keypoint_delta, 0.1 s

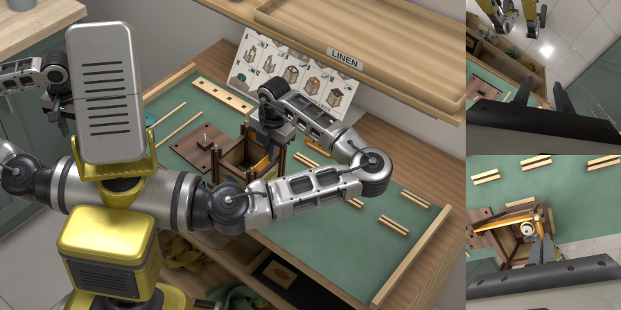R 93 1076 1015, 0 100 0, 76 0 -65, 3. L -400 1024 1042, 0 100 0, -96 0 28, 42. Base. Camera 1235, 0 73 69, 100 0 0

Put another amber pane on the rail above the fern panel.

R500509501502500497495500502 L500500500 B500500500
